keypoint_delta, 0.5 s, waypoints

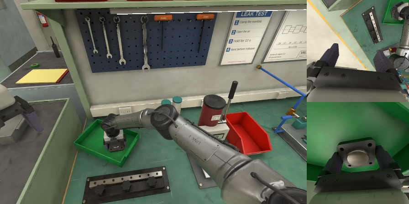R -209 711 505, 0 100 0, 98 0 19, 90. L -271 225 165, 0 100 0, 52 0 85, 94. Base. Camera 729, 0 62 78, 100 0 0

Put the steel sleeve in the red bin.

R501484500495499499503499501 L500500500 B500500500
